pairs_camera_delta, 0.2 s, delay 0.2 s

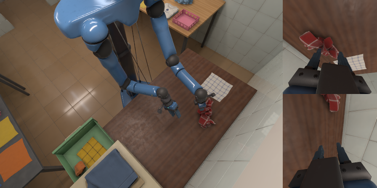R 252 154 1048, 51 72 46, 60 9 -80, 44. L 464 92 1134, 33 40 85, -9 -89 45, 56. Base. Camera 1232, -8 -42 -90

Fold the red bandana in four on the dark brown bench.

R: position x=+2 y=+21 z=+16 rotation rx=-7.9 ry=-0.7 rz=-4.2 | L: position x=+17 y=+26 z=+43 rotation rx=+2.3 ry=+3.6 rz=+8.4 | base forward=+0 left=+0 turn_left=+0.0
